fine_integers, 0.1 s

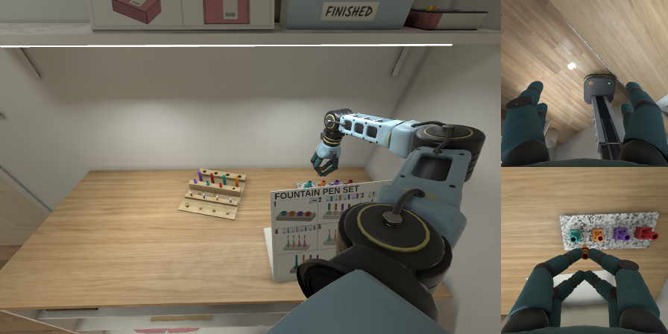R 304 -668 162, 0 1 -100, -71 -70 -1, 5, tips 19 -9 131, 19 12 131, -19 6 130, -19 -6 130. L 509 213 386, 0 0 -100, 0 -100 0, 112, tips 19 66 131, 19 -66 131, -19 -66 131, -19 66 131. Base. Head -46 41. Camera 112 -62 682, 52 -54 -66, -72 -70 0
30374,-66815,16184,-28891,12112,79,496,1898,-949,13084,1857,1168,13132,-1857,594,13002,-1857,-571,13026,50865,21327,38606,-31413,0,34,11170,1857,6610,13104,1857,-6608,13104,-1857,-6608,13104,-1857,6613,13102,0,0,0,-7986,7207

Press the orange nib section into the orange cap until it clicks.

28067,-69187,14334,-28954,12136,101,0,1898,-249,12784,1857,-232,12532,-1857,-305,12544,-1857,309,12568,50875,21336,38641,-31404,-4,30,11170,1857,6610,13104,1857,-6608,13104,-1857,-6608,13104,-1857,6614,13101,-2,-3,-2,-7972,7205
